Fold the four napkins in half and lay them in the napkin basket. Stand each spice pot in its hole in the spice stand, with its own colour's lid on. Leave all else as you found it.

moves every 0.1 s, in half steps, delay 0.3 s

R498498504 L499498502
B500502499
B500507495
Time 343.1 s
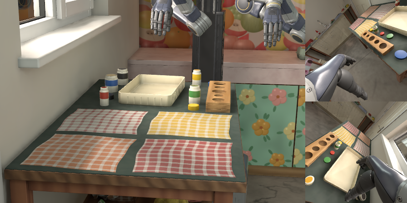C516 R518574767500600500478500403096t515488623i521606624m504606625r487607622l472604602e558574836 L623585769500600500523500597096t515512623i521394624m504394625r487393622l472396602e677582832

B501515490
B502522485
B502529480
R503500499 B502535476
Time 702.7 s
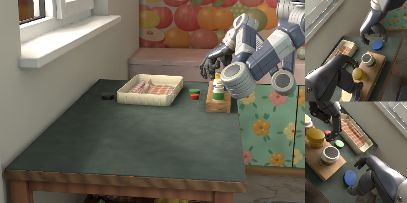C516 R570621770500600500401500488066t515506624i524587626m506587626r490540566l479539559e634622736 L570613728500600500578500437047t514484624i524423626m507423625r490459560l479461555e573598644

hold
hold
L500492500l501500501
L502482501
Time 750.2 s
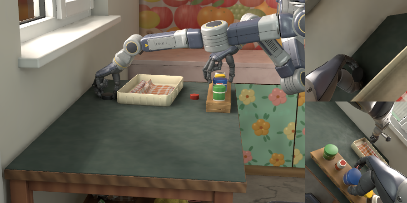C516 R567612711500600500401500488064t515507624i524586625m506586625r490541564l479539559e643619728 L462629719495600503591506459041t515483624i524427625m507427625r490460559l479461554e558567676

Re469510533
Re469508533 Lr499499499l500499499
Re470506532
R503500499e471504530
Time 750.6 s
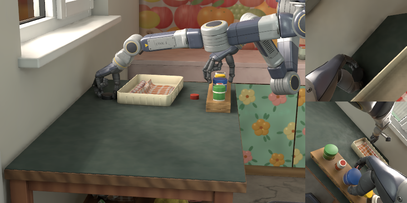C516 R567613711500600500401500488064t515507624i524586625m506586625r490540566l479539559e635622737 L462629719495600503591506459041t515483624i524427625m506427625r490459557l479460552e558567676

Re471502530 Lr500498499l500499500
Re471500530
Re472500528
Re472498528
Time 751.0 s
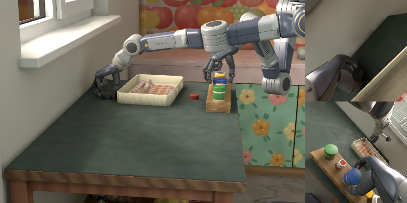C516 R567613711500600500401500488064t515507624i524586625m506586625r490540566l479539559e629624744 L462629719495600503591506459041t515483624i524427625m506427625r490458556l478459551e558567676

Re471496530
Re471494530
Re468494531
Re467492533
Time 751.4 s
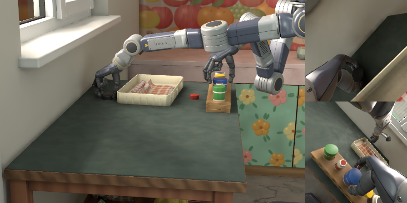C516 R567613711500600500401500488064t515507624i524586625m506586625r490540566l479539559e622624751 L462629719495600503591506459041t515483624i524427625m506427625r490457556l478458551e558567676

Re467490533
Re466486534
Re464484535
Re461480536
